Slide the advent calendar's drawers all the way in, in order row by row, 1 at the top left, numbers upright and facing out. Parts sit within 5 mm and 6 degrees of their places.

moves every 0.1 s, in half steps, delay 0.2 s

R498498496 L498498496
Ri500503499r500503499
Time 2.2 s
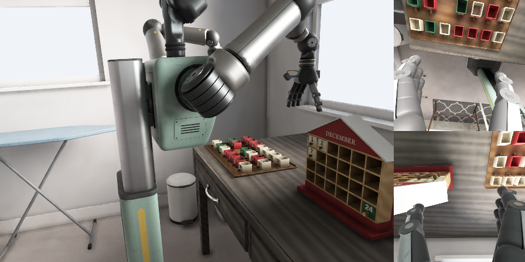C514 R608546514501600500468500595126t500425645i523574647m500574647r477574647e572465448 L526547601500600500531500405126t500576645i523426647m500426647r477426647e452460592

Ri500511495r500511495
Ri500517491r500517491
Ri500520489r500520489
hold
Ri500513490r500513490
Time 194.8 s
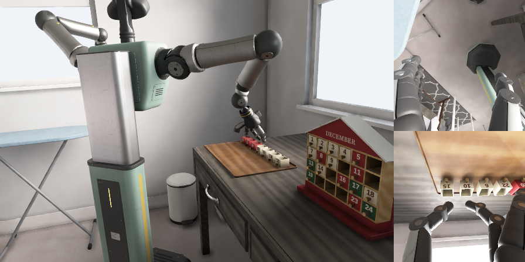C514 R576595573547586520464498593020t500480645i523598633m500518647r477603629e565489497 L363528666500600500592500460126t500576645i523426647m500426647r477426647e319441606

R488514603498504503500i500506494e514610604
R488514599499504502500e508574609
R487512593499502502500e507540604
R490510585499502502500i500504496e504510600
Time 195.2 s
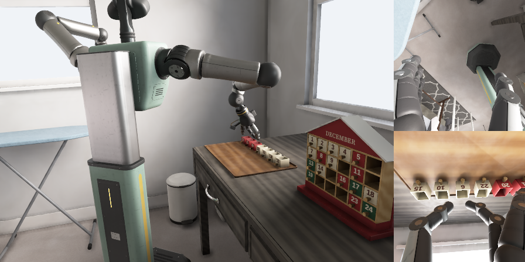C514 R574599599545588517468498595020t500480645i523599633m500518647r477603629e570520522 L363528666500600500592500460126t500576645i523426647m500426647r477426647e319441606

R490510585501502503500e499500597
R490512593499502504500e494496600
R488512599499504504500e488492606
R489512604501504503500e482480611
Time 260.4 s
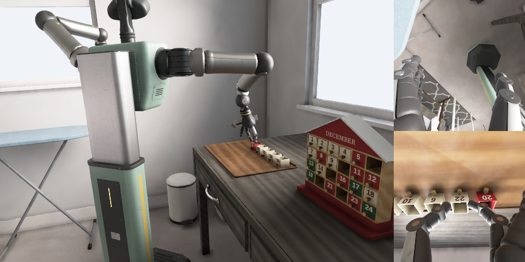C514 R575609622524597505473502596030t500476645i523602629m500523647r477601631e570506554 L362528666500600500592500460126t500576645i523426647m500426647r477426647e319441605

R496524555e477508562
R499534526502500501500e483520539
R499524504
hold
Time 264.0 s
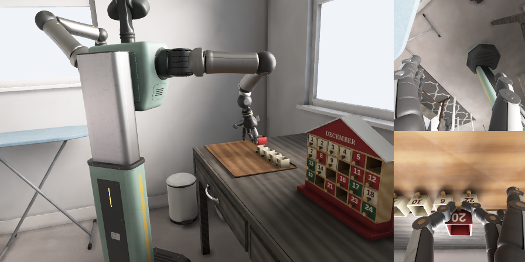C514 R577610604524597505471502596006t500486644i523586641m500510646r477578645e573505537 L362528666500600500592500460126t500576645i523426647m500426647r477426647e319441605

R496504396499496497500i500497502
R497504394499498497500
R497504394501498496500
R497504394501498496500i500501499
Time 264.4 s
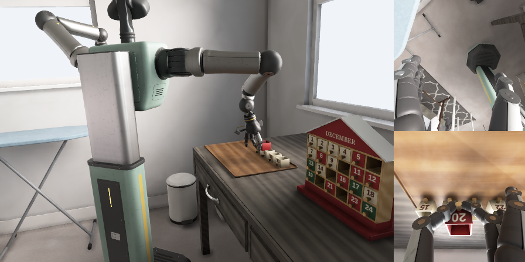C514 R576611581526596506469503595007t500486644i523584643m500510646r477578645e571505515 L362528666500600500592500460126t500576645i523426647m500426647r477426647e319441605

R496506393499496497500
R496504396499496497500e452488397
R496504396502498497500i500498501
R495504395502498497500
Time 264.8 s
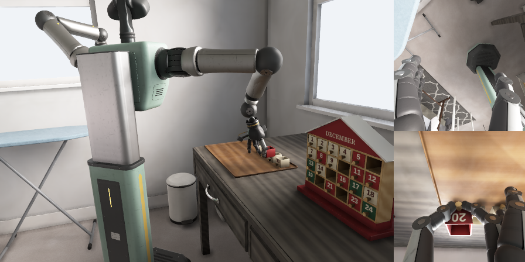C514 R576612559528596506467504594007t500486644i523584643m500510646r477578645e563502492 L363528666500600500592500460126t500576645i523426647m500426647r477426647e319441606

R496504393501496496500e430474408
R497504394501496496500e422474415
R498504397e417476424
R500504398501496496500
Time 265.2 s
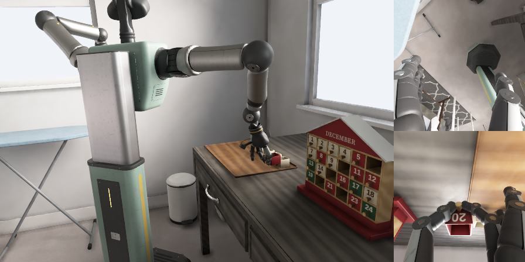C514 R576614536531595508465504594007t500486644i523582644m500510646r477578645e548497471 L363528666500600500592500460126t500576645i523426647m500426647r477426647e320441606

R502506395501496496500
R506504395502496497500e430472457
R512504394502496497500e434480465
R515504396e449478475
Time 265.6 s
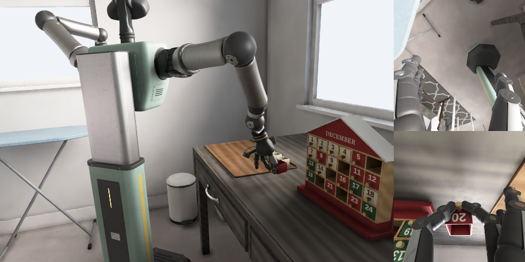C514 R577615513533594510463504593007t500486644i523582644m500510646r477578645e531491459 L362528666500600500592500460126t500576645i523426647m500426647r477426647e320441606

R517504398501498496500e477468494
R522504401501498496500
R524506400499496497500
R527504414501496496500
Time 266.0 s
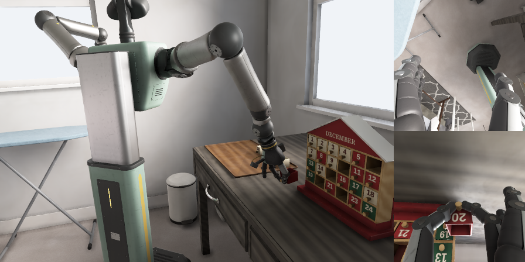C514 R581616491535593511461504592007t500486644i523582644m500510646r477578645e524485456 L362528666500600500592500460126t500576645i523426647m500426647r477426647e320441606

R531502427
R533500459
R533500484
R520500499
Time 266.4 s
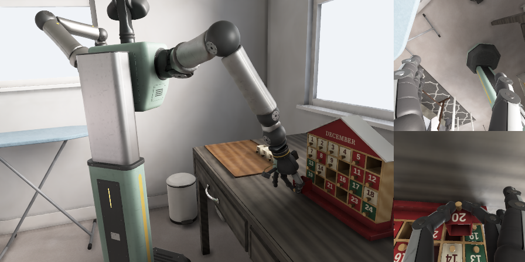C514 R588617476537592512459504591007t500486644i523582644m500510646r477578645e523486455 L362528666500600500592500460126t500576645i523426647m500426647r477426647e320441606

hold
R500498500
hold
R500498500
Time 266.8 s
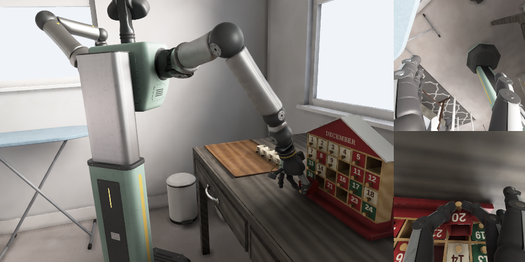C514 R591617475537592512459505591007t500486644i523582644m500510646r477578645e525486456 L363528666500600500592500460126t500576645i523426647m500426647r477426647e320441606

R511494502502498497500
R521492505503498495500
R521494505502498497500
R517498504
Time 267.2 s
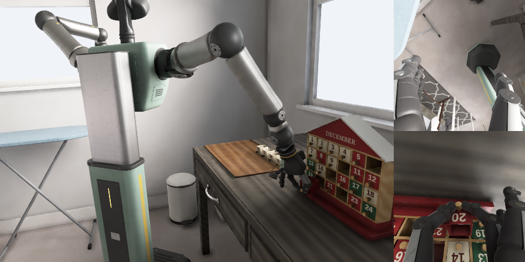C514 R593617476538591513459504591007t500486644i523582644m500510646r477578645e525487456 L362528666500600500592500460126t500576645i523426647m500426647r477426647e320441606

R511504498
R507508493
R506504495499502502500
R506498502499504504500
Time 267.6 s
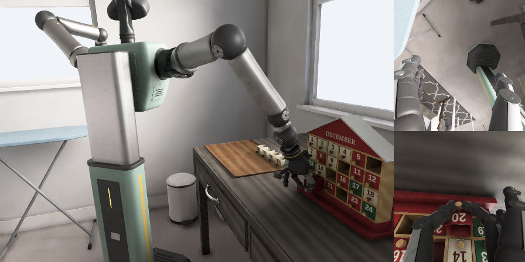C514 R596617476539591514458504591007t500486644i523582644m500510646r477578645e526488456 L363528666500600500592500460126t500576645i523426647m500426647r477426647e320441606

R509492508497508508500
R511488515494514513500
R514484519494518515500
R513486516494516515500
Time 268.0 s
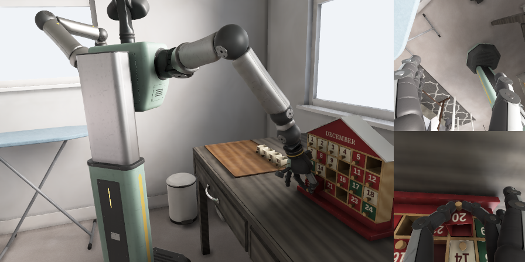C514 R598616477534594509464504593007t500486644i523582644m500510646r477578645e531487459 L362528666500600500592500460126t500576645i523426647m500426647r477426647e320441606

R508490510498510511500
R502496504499504504500
hold
hold
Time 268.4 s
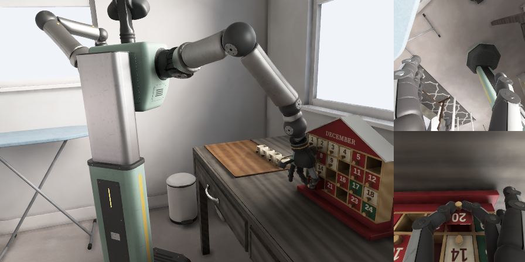C514 R600615479527596505471503596007t500486644i523582644m500510646r477578645e535486462 L363528666500600500592500460126t500576645i523426647m500426647r477426647e320441606

R504498501504494491500t500507497i500499500m500489495
R511498502508490481500t500502499m500496499
R511500502510488478500t500499500i500501500m500501500e468520476
R511500502511488476500i500501500
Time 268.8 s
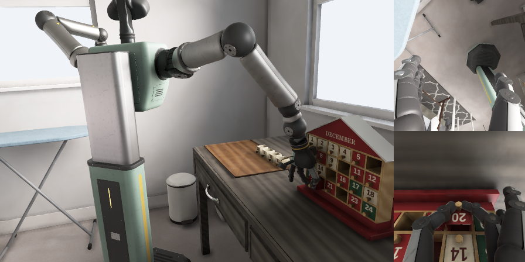C514 R601615480531595507468503595007t500485644i523581644m500510646r477578645e534486461 L363528666500600500592500460126t500576645i523426647m500426647r477426647e320441606

R513500502513486475500t500499500m500501500
R512500503514486473500t500499500
R511500502514486476500t500497500m500503500
R507500500512488479500t500495500m500504500
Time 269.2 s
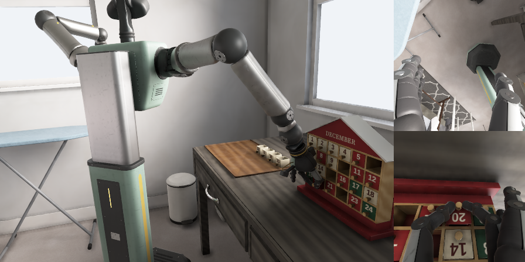C514 R605615481548585521459501591011t500484645i523582644m500512647r477578645e526492455 L362528666500600500592500460126t500576645i523426647m500426647r477426647e319441606

R503500499507492486500t500496500
Rt500498500i500508495m500504500r500510495
Ri500514491r500516491
Rt500501500i500513491r500516491
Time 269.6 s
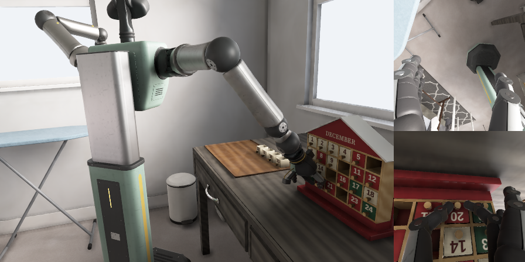C514 R606615481555578529453500588018t500480645i523583643m500516647r477579645e522497453 L362528666500600500592500460126t500576645i523426647m500426647r477426647e319441606

hold
R484498499t500497500i500506495m500504500r500508494
R458498493t500496501i500506495m500505500r500507495
R438498509499502502500i500506495r500507495
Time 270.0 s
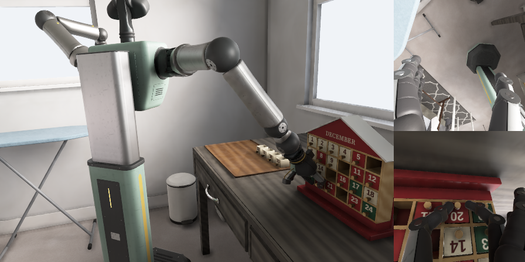C514 R605615481555578529453500588020t500480645i523596635m500518647r477595636e521496453 L363528666500600500592500460126t500576645i523426647m500426647r477426647e319441606

R433496544497504505500t500497500r500505496
R442494577495504507500i500503498e519466511
R456494596496504509500r500502498e536472518
R465496604496504509500i500501499e536490518
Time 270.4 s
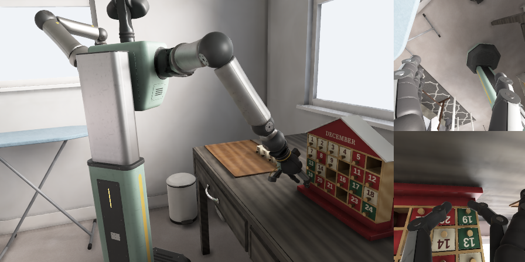C514 R592614489553580526456501590028t500476645i523602630m500522647r477601631e519491452 L362528666500600501592500460126t500576645i523426647m500426647r477426647e319441606

R470496603496504509500
R473494603496504509500
R478494606497504508500
R483494610496506509500r500503497e564524537
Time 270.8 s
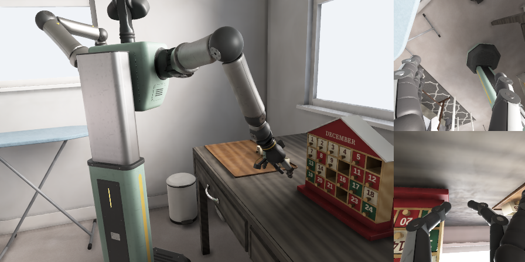C514 R585613512548585521458501591029t500476645i523602629m500523647r477601631e528490457 L363528666500600500592500460126t500576645i523426647m500426647r477426647e320441606

R489494609495506511500e572530544
R494494608495506511500e581530558
R498494610496506509500e587530574
R497494607496506509500e587530586
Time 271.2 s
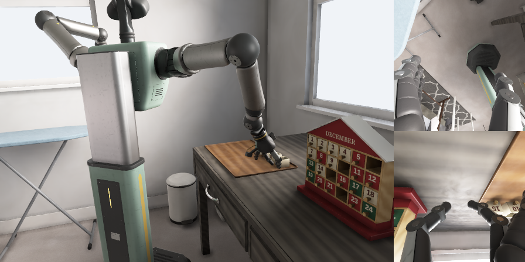C514 R582612535543589517462501593029t500476645i523602629m500523647r477601631e543495467 L362528666500600500592500460126t500576645i523426647m500426647r477426647e319440606

R497492607496506509500e582528600
R496494609495506511500e580530610
R498492605496506509500e569522615
R497492607496506509500
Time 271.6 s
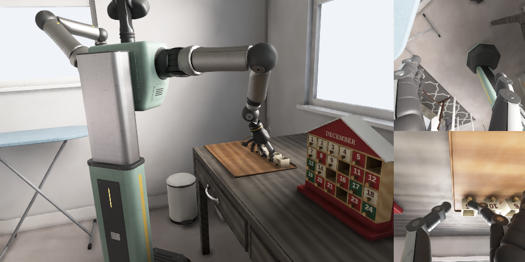C514 R581611559537592512466501594029t500476645i523603629m500523647r477601631e561502488 L363528666500600500592500460126t500576645i523426647m500426647r477426647e319441606

R495494606496506509500
R496492609498506511500
R496494609498506511500
R496494609496504509500
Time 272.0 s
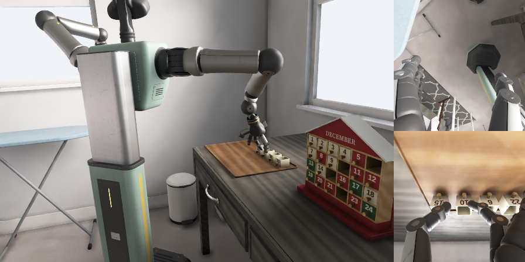C514 R581610583530595508470501595029t500476645i523603629m500523647r477601631e571504514 L363528666500600500592500460126t500576645i523426647m500426647r477426647e319441606

R495494606496504509500
R496496601498506511500e500498609
R497502593499506509500
R497514571498504506500
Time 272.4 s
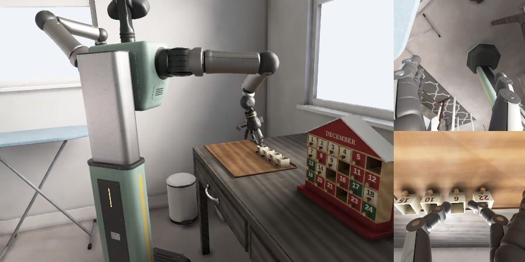C514 R580609606523597504473502596029t500476645i523603629m500523647r477601631e573505539 L363528666500600500592500460126t500576645i523426647m500426647r477426647e319441606

R497532539
R500532514
R499516502
hold
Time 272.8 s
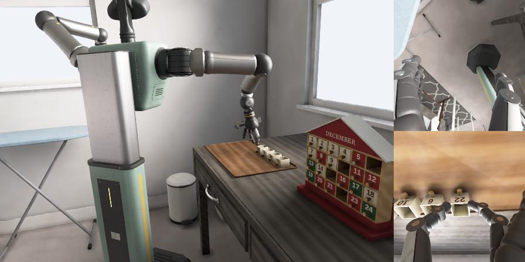C514 R579615617520598503475503597029t500476645i523603629m500523647r477601631e571508552 L362528667500600500592500460126t500576645i523426647m500426647r477426647e319441605

R499498497
hold
hold
R506528499502498501500t500501500m500497500r500502498
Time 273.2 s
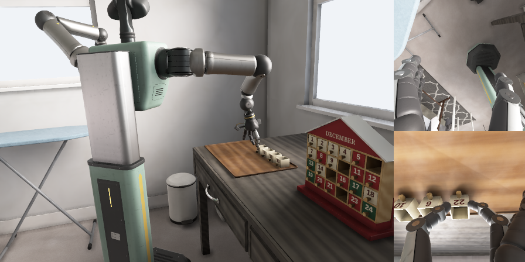C514 R580615617521598503475502597029t500476645i523603629m500523647r477601631e571508552 L362528666500600500592500460126t500576645i523426647m500426647r477426647e319441605

R509554497t500505500m500494500
R509556494
R506538499t500505500m500494500
R503518499t500505500m500494500
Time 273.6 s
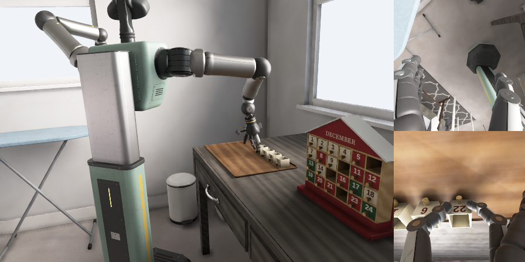C514 R581624617520598504474502597022t500479645i523603629m500518647r477600631e570512553 L362528666500600500592500460126t500576645i523426647m500426647r477426647e319441605

Rt500505500m500494500
Rt500505500m500495500
Rt500505500m500494500
Rt500505500m500494500
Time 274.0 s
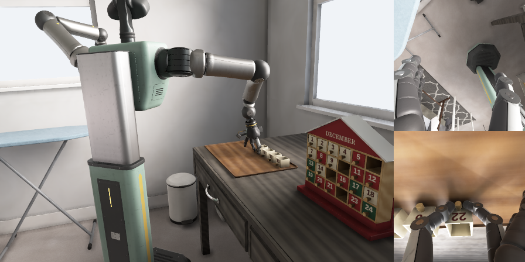C514 R582626617520598504474501597011t500484645i523603629m500513647r477600632e570514554 L362528666500600500592500460126t500576645i523426647m500426647r477426647e319441605

Rt500504499i500499501m500492497r500502498
Rt500512495i500496504m500480490r500499500
R501500496t500520489i500494505m500469481r500497503
R499490497t500522488i500494505m500468479r500495504
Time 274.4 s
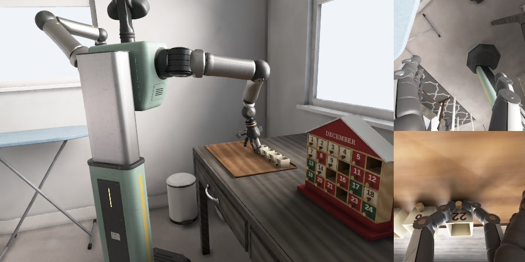C514 R582626617520598504474501597007t500485645i523602630m500510647r477599632e570514554 L362528666500600500592500460126t500576645i523426647m500426647r477426647e319441605

R498482499t500520490i500494505m500470482r500494504
R500484500t500513494i500494505m500478489r500494505
Rt500509497i500493505m500483493r500493504
Rt500510496i500493505r500493504
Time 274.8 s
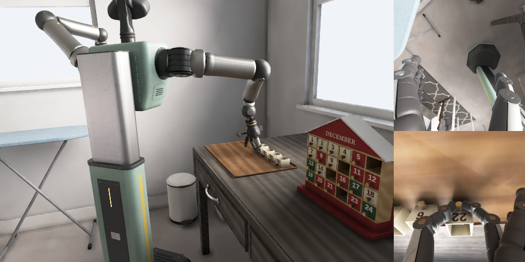C514 R582624617520598504474502597005t500487644i523596635m500510646r477593637e570513553 L363528666500600500592500460126t500576645i523426647m500426647r477426647e319441605

R498498499r500494504
R498494499i500496503r500493504
R498476499
R499456494i500499500m500483492r500498501
